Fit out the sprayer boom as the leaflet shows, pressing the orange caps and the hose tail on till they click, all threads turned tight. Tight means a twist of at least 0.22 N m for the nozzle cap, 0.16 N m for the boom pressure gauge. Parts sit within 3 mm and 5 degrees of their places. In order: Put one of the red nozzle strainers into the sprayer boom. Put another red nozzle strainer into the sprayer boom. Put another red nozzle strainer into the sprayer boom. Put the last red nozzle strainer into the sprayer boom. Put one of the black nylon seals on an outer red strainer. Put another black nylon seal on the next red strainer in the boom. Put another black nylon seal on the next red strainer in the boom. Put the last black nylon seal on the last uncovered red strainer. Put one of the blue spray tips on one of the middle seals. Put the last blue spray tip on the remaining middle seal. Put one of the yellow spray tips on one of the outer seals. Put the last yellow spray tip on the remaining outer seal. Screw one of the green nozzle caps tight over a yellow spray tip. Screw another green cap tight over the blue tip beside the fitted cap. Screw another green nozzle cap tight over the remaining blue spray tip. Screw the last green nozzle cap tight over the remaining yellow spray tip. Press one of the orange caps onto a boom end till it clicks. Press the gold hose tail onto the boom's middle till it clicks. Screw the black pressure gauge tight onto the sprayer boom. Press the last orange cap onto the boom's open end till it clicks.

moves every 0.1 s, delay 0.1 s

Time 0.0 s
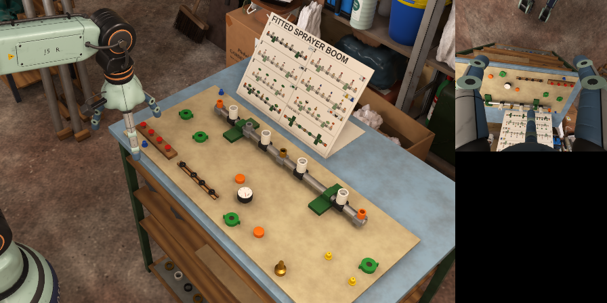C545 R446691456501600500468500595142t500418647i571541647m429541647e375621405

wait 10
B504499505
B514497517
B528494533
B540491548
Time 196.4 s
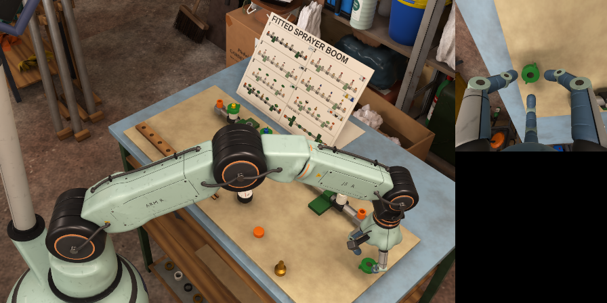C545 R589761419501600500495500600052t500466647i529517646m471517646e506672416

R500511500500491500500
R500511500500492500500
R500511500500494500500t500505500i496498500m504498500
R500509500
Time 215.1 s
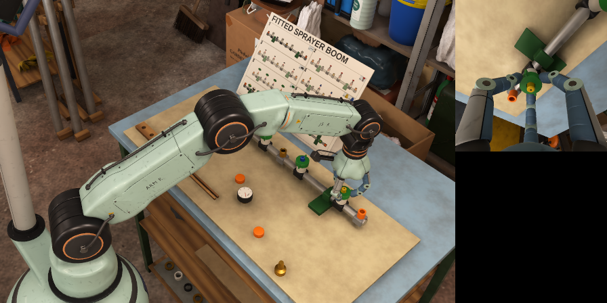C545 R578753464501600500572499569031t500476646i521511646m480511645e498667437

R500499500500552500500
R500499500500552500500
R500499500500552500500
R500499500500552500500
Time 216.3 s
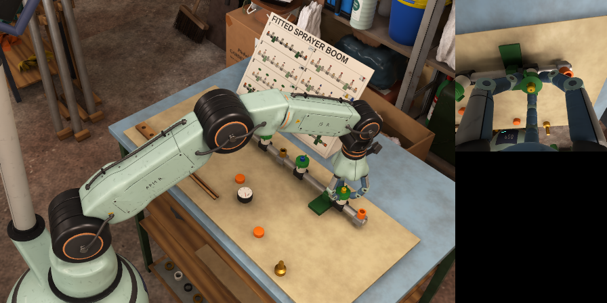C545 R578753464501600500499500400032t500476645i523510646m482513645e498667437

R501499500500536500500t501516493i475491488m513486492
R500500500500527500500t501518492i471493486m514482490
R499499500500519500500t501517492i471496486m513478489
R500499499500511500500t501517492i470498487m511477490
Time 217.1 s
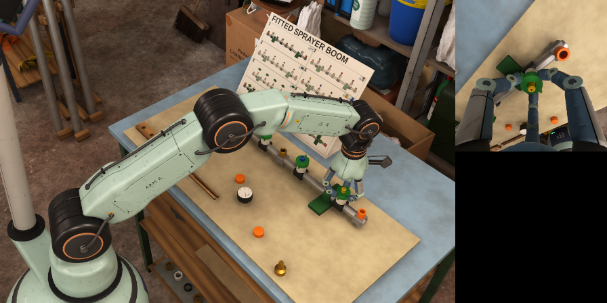C545 R578753465501600500448500414032t500476645i525506646m484515645e498667437

R501499499500494500500t500504498i492499497m503494498
R501499499500488500500t500499500i501500500m499501500
R500499499500491500500t500497500i503502500m498501500
Rt500495500i504502500m497502500
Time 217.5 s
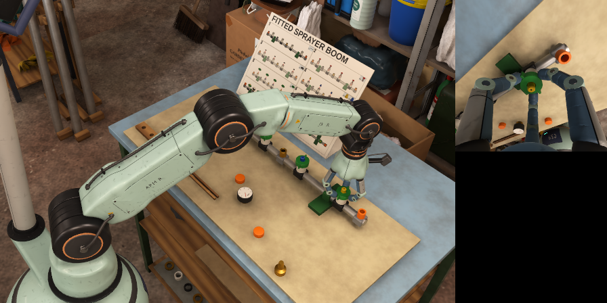C545 R578753464501600500457500410034t500475646i526506646m482515646e498667437

Rt500489500i507508500m489504500
Ri504509500m489503500
Rt500495501m492501501
R500499500i500504501
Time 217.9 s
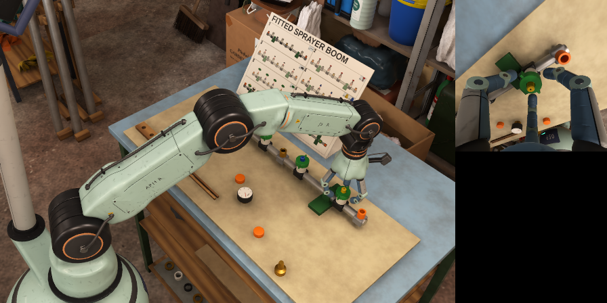C545 R578753464501600500459500409054t500464646i531514646m472519646e498667437

R500489500i500502500m498499500
R498479499m499499500
R488479495
R476486491500498500500t500505500i496498500m504497500
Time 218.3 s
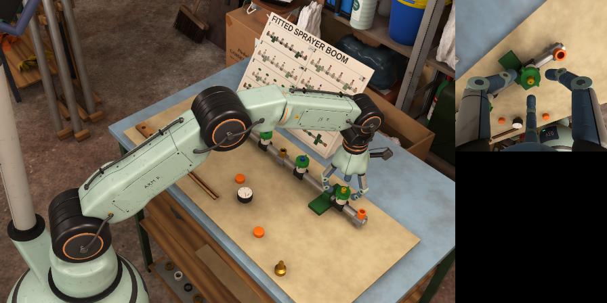C545 R577747464501600500459500409055t500464647i531517646m469518646e497665436

R467495488500487500500
R463505486500474500500t500505500i496498500m504498500
R462511486500460500500t500501500i499500500m501500500
R463512486499451500500t500507498i492496498m507496498
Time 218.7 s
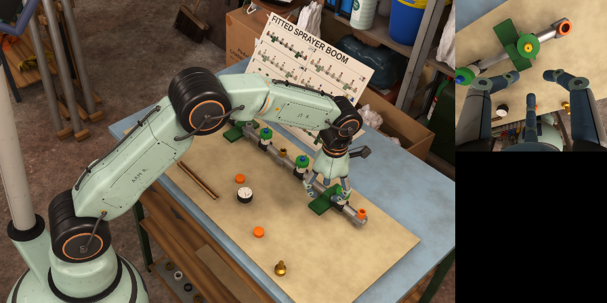C545 R562746458502600500486501401046t500470647i527515646m473515646e487651433

R463513486499446501500t500501500i498499500m501499500
R463514486500444501500t500507498i492496498m508495498
R464514487500445501500t500498501i502501501m498501501
R464514487500446500500
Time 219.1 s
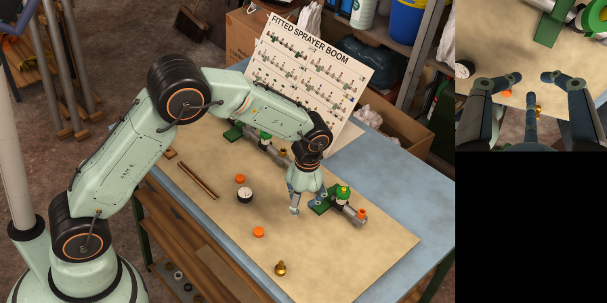C545 R546752452501600500562499422035t500474646i522512645m478512645e478642430

R463513487500445500500
R463512487500445501500
R466511488499445501500
R470509490499446500500
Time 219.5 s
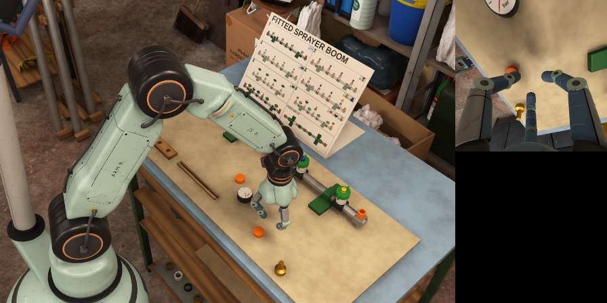C545 R530758446501600500600499492042t500471647i525514646m475514646e470636428

R479505493500456500500
R487502496500467501500
R495500498500482501500
R499500500500494501500
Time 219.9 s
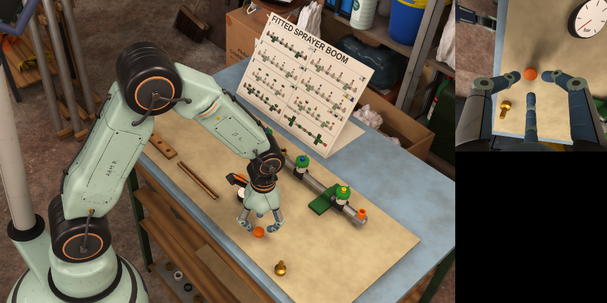C545 R522760444501600500587499550042t500471647i525514646m475514646e466633427

R500500500
hold
R500501500
R500505500
R500509500
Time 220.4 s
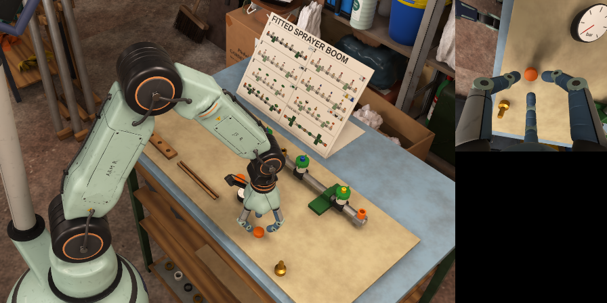C545 R522760444501600500586499552042t500471647i525514646m475514646e466633427

R500511500
R500512500
R500512500
R500511500t500505500i496498500m504498500
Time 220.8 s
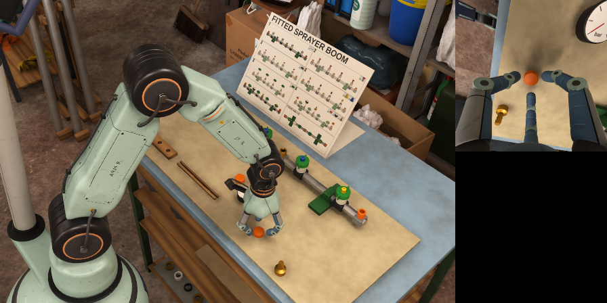C545 R522765444500600500586500552042t500471647i525514646m475514646e469635428

R500508500
R500505500t500505500i496498500m504498500
Rt500505500i496498500m504498500
Rt500505500i496498500m504498500
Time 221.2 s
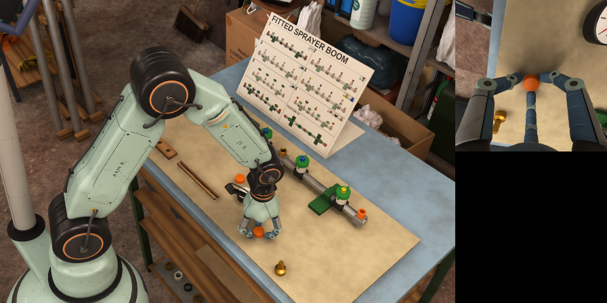C545 R522769444500600500586500551034t500476647i522512646m478513647e471637429

Rt500505500i496498500m504498500
Rt500505500i496498500m504497500
Rt500503499i497498499m503498499
Rt500507496i490494495m510494495
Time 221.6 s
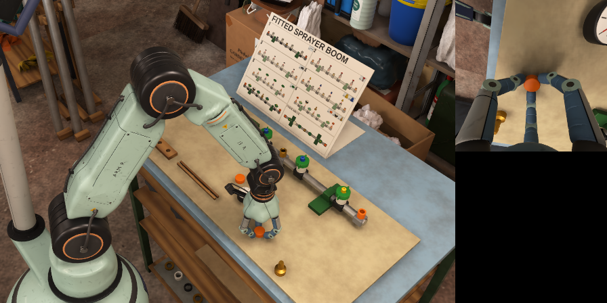C545 R522768444501600500586499551026t500481647i519511647m481511647e471637429

R500500501t500512493i485491491m516491491
R501494501t500513494i484491491m516490491
R504488500
R515483501
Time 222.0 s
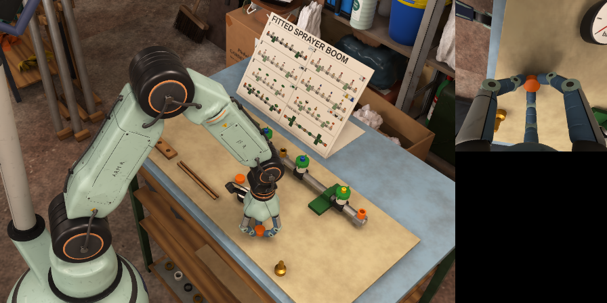C545 R522767444501600500586499552023t500482646i518510646m482510646e471636428

R528480503
R542478504
R552477505
R557478506
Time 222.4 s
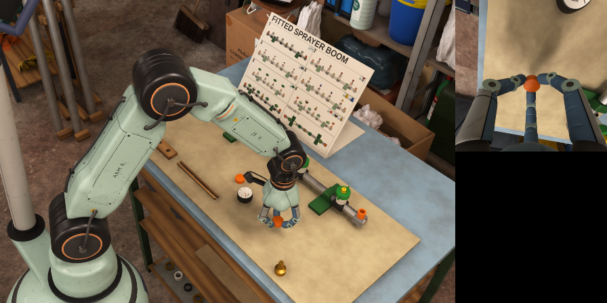C545 R537758445500600500586500551023t500482646i518510646m482510646e472637428

R558481506
R558483507500500499500
R558484507
R559486507
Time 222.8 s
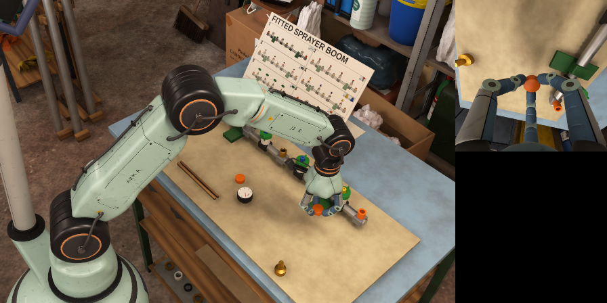C545 R562749448500600500586500551023t500482646i517510646m482510646e484647429

R557489506
R549494506
R538498505
R524500503
